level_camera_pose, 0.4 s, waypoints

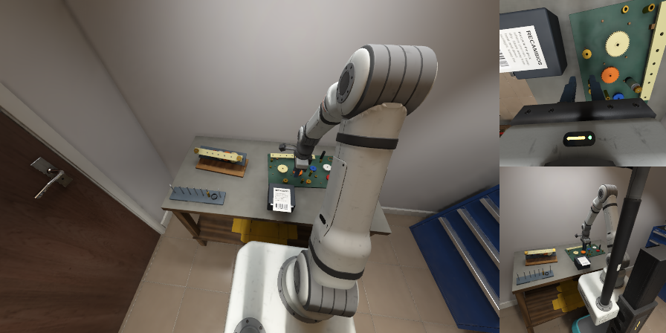R 219 632 481, -1 100 -1, 13 1 99, 25. Base. Head 8 51. Camera 746, 0 77 63, 100 0 0
R555658370499600499513501599025 B500500500 E500500

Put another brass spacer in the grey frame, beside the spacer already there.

R568666373500600499512501599025
